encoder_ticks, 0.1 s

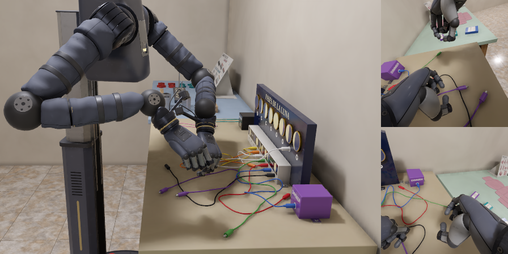R joints -43 42 11 141 8 -63 79, 335 -330 138, 22 26 -94, 77 -64 0, 10, tips 17 29 107, 18 65 107, 7 43 74, -10 40 66, -21 39 59. L joints 48 5 -93 90 44 -44 37, 321 -199 60, -29 -15 -94, -50 87 1, 9, tips 17 -29 106, 17 -65 108, 7 -43 74, -10 -40 66, -22 -39 60. Torso joints 825. Base. Camera 375 -1306 558, -6 95 -30, 100 8 2
1559,2521,2168,3654,2137,1330,2942,10,17,29,107,18,65,107,7,43,74,-10,40,66,-21,39,59,2596,2107,987,3076,2550,1546,2467,9,17,-29,106,17,-65,108,7,-43,74,-10,-40,66,-22,-39,60,825,0,0,2048

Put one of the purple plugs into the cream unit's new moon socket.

1559,2521,2168,3654,2137,1329,2942,10,17,29,107,18,65,107,7,43,73,-10,40,66,-21,39,58,2607,2055,957,2997,2641,1598,2358,9,17,-29,106,17,-65,108,7,-43,74,-10,-40,66,-22,-39,60,825,0,0,2048
